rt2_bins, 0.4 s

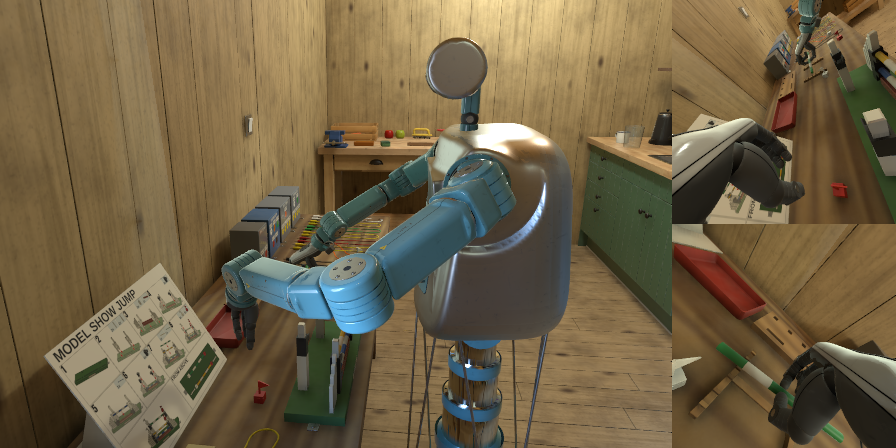R 503 -361 49, 0 -1 -100, 100 -1 0, 0, tips 18 34 106, 20 56 108, 7 43 65. L 512 186 162, 0 0 -100, -52 85 0, 33, tips 16 -23 125, 21 -70 126, 4 -70 126. Base. Camera 184 1132 725, 13 -95 -30, -99 -13 -1

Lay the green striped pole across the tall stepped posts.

0 128 129 136 128 128 128 255 128 128 128 128 128 128 128 129 126 128 128 128 128 128 128 168 128 128 128 128 128 128 128 128 128 128 128 128
